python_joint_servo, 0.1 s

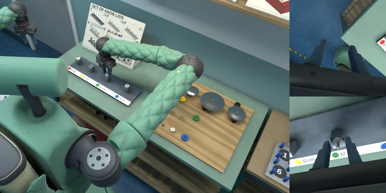R joints 99 8 -102 106 95 -77 96, 600 209 78, 0 0 -100, 0 -100 0, 32. L joints 106 105 -93 123 93 -102 47, 450 663 183, 0 0 -100, 48 -88 0, 48. Torso joints 589. Base. Camera -149 -531 1124, 54 34 -77, 57 -82 4
right.servo_j([1.726, 0.148, -1.777, 1.848, 1.661, -1.351, 1.678])
right.gripper.move(0.032)
left.servo_j([1.852, 1.837, -1.628, 2.147, 1.621, -1.787, 0.816])
left.gripper.move(0.048)
torso.move(0.589)
base.move(0.000, 0.000, 0.000)

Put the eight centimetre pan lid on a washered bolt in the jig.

right.servo_j([1.740, 0.155, -1.759, 1.852, 1.680, -1.367, 1.675])
